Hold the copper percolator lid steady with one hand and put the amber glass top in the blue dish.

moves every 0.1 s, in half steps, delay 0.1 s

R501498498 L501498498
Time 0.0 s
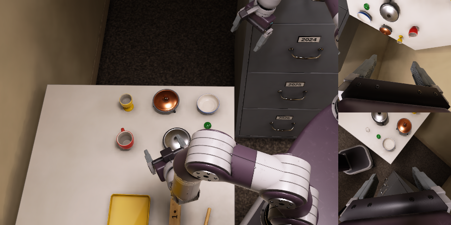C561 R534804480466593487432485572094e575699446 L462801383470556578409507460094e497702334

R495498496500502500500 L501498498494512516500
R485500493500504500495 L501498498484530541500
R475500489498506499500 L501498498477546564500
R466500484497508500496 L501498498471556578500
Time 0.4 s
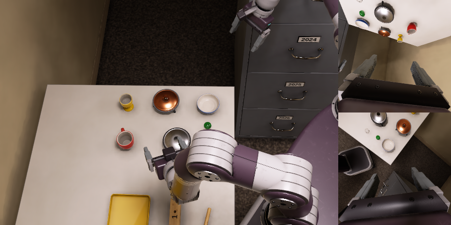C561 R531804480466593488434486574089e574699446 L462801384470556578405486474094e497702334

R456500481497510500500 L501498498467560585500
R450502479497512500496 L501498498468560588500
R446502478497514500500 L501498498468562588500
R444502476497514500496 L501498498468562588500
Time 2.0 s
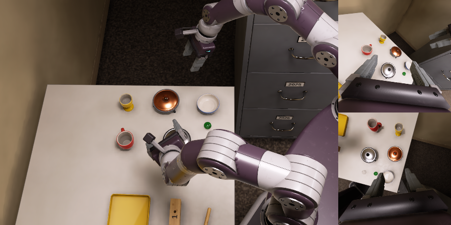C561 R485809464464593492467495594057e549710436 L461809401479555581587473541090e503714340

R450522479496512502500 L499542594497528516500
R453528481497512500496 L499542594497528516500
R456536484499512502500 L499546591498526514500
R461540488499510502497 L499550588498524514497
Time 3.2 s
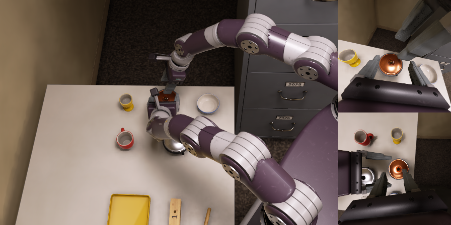C561 R463834457463593495485500599043e532736433 L460846452503557582600499497080e492760371

R494526498 L503526515502502501500
R498522499
R501512498
R501504498 L501496498500498500500
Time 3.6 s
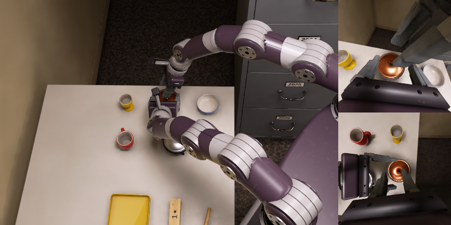C561 R461840457463593495486500599040e531743433 L460850455504557582600500495080e493768373

hold
L503498500
hold
hold
hold
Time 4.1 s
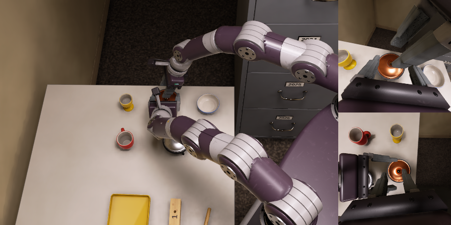C561 R461840457463593495486500599040e531744433 L460850455504557582600500496080e493768373

R504494498 L503496497
hold
R504496498500502500500
hold
hold
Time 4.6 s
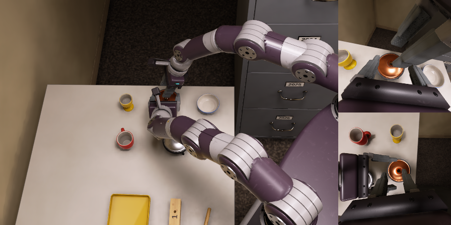C561 R462839457463593496487500599040e531743433 L460850454504557582600500496080e493768373

R499516502 L501512508
R496534505 L499528520
R495550509499500502500 L496540523
R494554510 L496538520
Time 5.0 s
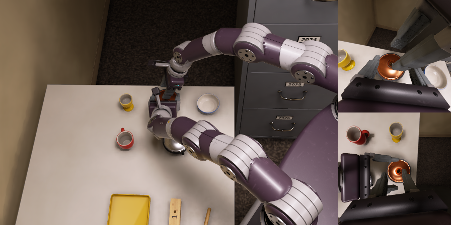C561 R461842457463593495487500599040e531747434 L460852456504557582600500495080e493772374

R494554508 L501532511
R495546503 L502522504
R497536500 L503510500
R498524499
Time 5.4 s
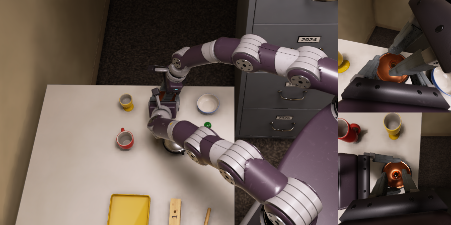C561 R459854459463593495487500599040e531761434 L458860460504557582600500495080e494782374

R500514500
R501504498
hold
hold
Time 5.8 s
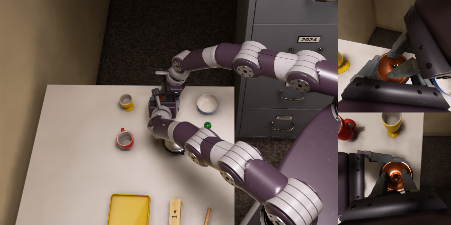C561 R459858459463593495487500599040e531766434 L458860460504557582600500495080e494783374

R503498500500498500460
hold
R503498500500500500500
hold
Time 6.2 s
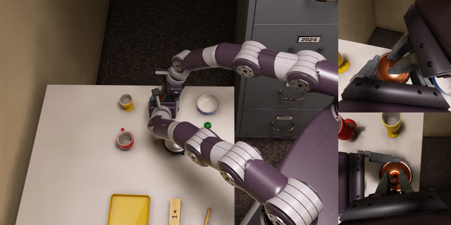C561 R459858459463593495486500599027e531767434 L458860460504557582600500495080e494783374

R503498497
R503492497
R503486497
R501478498
R501474498
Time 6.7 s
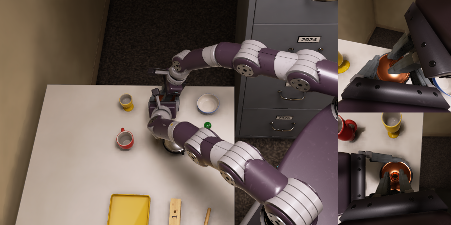C561 R459857459463593495487500599026e531765434 L458860460504557582600500495080e494783374

R501470498
R501470498
R501478498
hold
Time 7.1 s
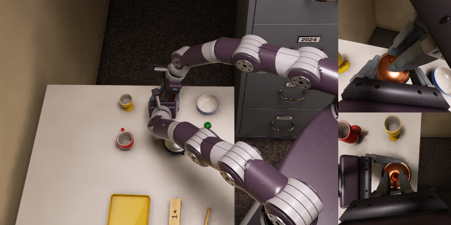C561 R459852459463593495487500599026e530759434 L458860460504557582600500495080e494783374

hold
R503498500
R506496500
R518486497
R534472494500502500500
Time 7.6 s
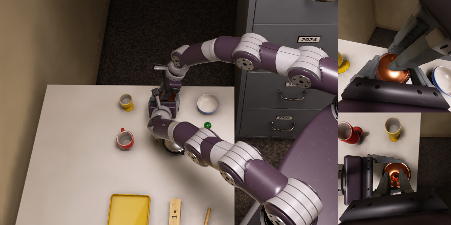C561 R459850459463593495487500599026e530758435 L458860460504557582600500495080e494783374

R558464494500504500500
R579466491498504499500
R593478489500506497500
R600492487500506497500 L504504495
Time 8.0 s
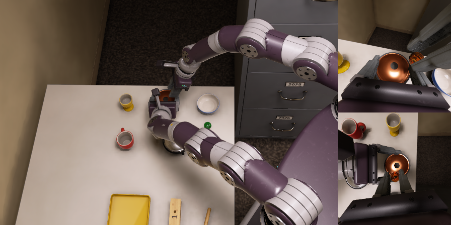C561 R467845458462592496489500599026e533741436 L458860460504557582600500495080e494783374

R598510486500504497500
R591524488498504499500
R576536488498504499500
R557542491
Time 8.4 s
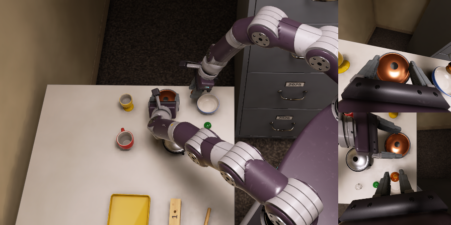C561 R489846455462592497493500600026e541733436 L458860460504557582600500496080e494784374

R541538492501502498500
R528530495
R515516497500502500500
hold
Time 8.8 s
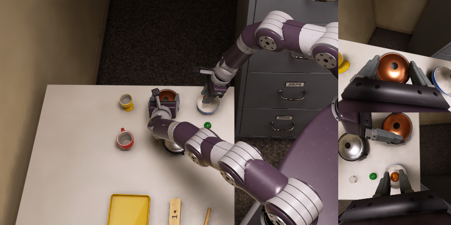C561 R497853454463593498494500600026e546739436 L458860460504557582600500496080e494783374

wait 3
R500498497
hold
R500500497
hold
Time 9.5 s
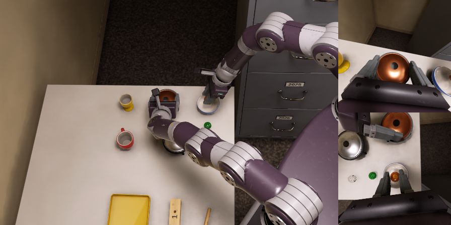C561 R498854454462593498495500600026e546739436 L458860460504557582600500496080e494783374

hold
hold
R498514499
R497528497
R498534499
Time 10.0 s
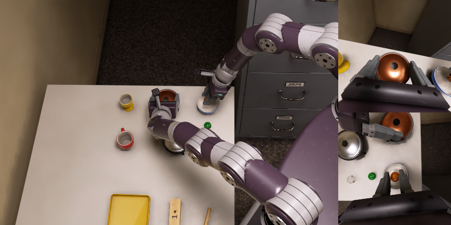C561 R498856454462593498495500600026e546741436 L458860460504557582600500496080e494784374

R498530499
R501526498
R501518498
R501508498
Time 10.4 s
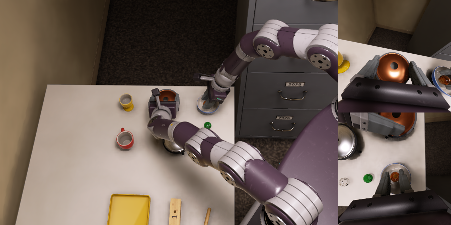C561 R497863454463593498495500600026e545747436 L458860460504557582600500496080e494783374

R501502498
hold
hold
R501500498500500500514 L505486491
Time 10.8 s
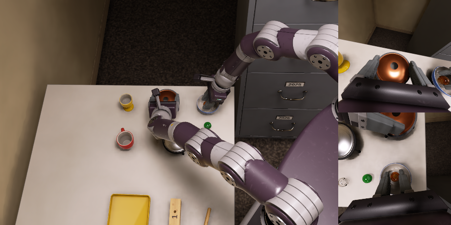C561 R497864454462593498495500600026e545749436 L458860460503557582600500496080e494784374

R501498498 L507468485497500500500
L508450478496500502500
R503492497 L512444468493500499500
R507480495 L513442453487500500500
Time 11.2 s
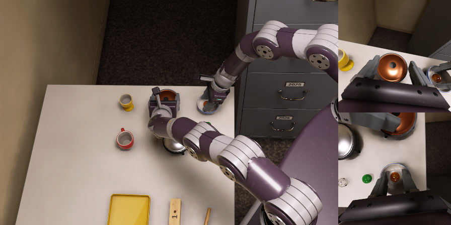C561 R497864454462593498495501600040e545749436 L459855458503558581600501496080e493774374

R511464496502500501504 L518444442484502500500
R521448494502502504500 L518452442484502500500
R532440490501500508507 L516460448484502500500
R544440488498500514500 L512470458487502500500
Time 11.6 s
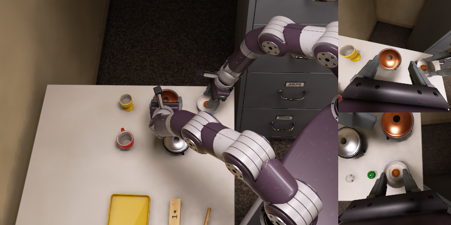C561 R500855453460592499495499600051e548742435 L462843446502566575600501496080e494754371

R553444487497500519506e568462484 L512476468490502499500e500474494
R551452486499500520500e563468485 L508486481493500499500
R546460486499500517503e553474487
R535470490498498512500
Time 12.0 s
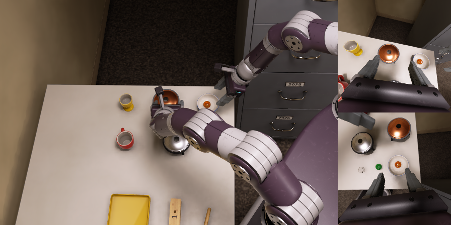C561 R510844450449586498496499600060e562734431 L464839440503570571600500496080e495745369

R525478492498498509500
R515488494499500504500
hold
hold
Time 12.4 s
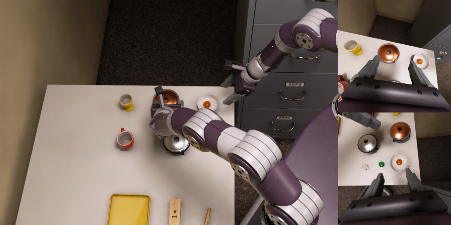C561 R515840449444583497495500600060e568730429 L464839440503571571600500496080e495745369

hold
hold
hold
hold
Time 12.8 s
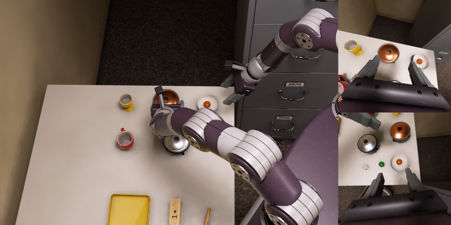C561 R515841449444583497495500600060e568730429 L464839440503571571600500496080e495745369

hold
hold
hold
hold
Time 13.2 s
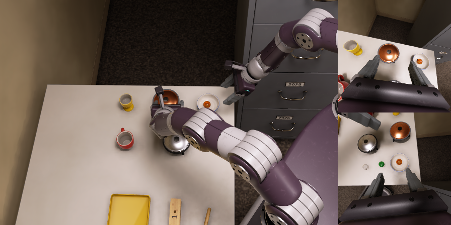C561 R515841449444583497495500600060e568730429 L464839440503571571600500496080e495745369

done
